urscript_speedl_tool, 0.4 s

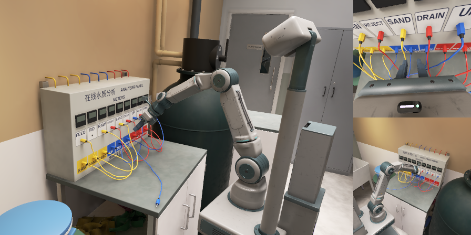R -185 436 1243, -65 76 7, 27 13 95, 25. Base. Camera 605, 2 28 96, 100 -7 0

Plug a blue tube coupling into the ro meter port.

speedl(in_tool([-0.078, -0.090, -0.142, 0.19, -0.04, -0.66]), a=5)
rq_move(198)
set_base([0.000, 0.000, 0.000])
